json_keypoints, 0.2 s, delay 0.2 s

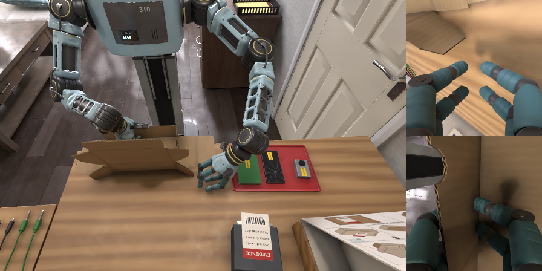R 369 -64 819, -39 9 -92, 92 -1 -39, 0, tips 18 -7 129, 19 6 128, -19 7 129, -19 -6 130. L 600 201 843, 16 -62 -76, 17 78 -60, 14, tips 19 15 131, 19 -16 131, -19 -15 131, -19 15 131. Base. Camera 893 173 1478, -61 5 -79, 8 100 0
{"right": {"points": [415.2, -74.3, 929.1, 359.7, -64.0, 822.7, 378.2, -64.1, 815.0], "thumb": [18.4, -7.5, 129.4], "index": [18.6, 6.4, 128.3], "middle": [-18.6, 7.4, 128.8], "ring": [-18.6, -6.4, 129.5]}, "left": {"points": [580.1, 276.3, 934.5, 602.7, 214.9, 832.5, 596.8, 188.0, 853.2], "thumb": [18.7, 15.1, 130.7], "index": [18.6, -15.6, 131.5], "middle": [-18.6, -15.2, 131.0], "ring": [-18.6, 14.9, 131.0]}, "base": [0.0, 0.0, 0.000]}

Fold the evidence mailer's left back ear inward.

{"right": {"points": [415.5, -75.4, 926.7, 359.4, -64.4, 820.7, 377.8, -64.5, 812.9], "thumb": [18.3, 9.2, 119.7], "index": [18.6, -16.5, 114.1], "middle": [-19.6, -15.5, 115.8], "ring": [-18.6, 20.6, 111.5]}, "left": {"points": [550.6, 239.4, 924.1, 553.4, 177.7, 819.8, 552.5, 150.6, 841.6], "thumb": [18.7, 15.3, 130.7], "index": [18.6, -15.5, 131.5], "middle": [-18.6, -15.4, 130.8], "ring": [-18.6, 14.8, 131.1]}, "base": [0.1, 0.0, 0.000]}
